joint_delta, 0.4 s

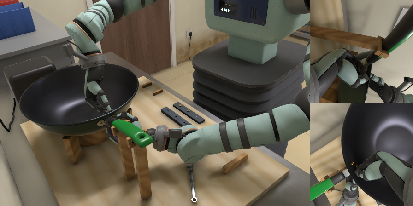R joints 72 36 -56 76 107 -83 152, 577 -17 1018, 1 89 -46, 26 -45 -86, 0, tips 11 40 103, 18 41 104, 3 41 104. L joints 50 31 -68 72 -113 -35 -23, 577 -4 1006, 20 -72 66, -78 29 55, 0, tips 15 -29 90, 16 -45 91, 5 -37 58. Torso joints 300. Base. Camera 831 485 1397, -52 -65 -56, -75 66 -7

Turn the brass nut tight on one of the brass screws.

R500498498501498501502500t503512495i499492497m501497499 L485474518464485446454500t501491496i502509495m500500497 B500500500
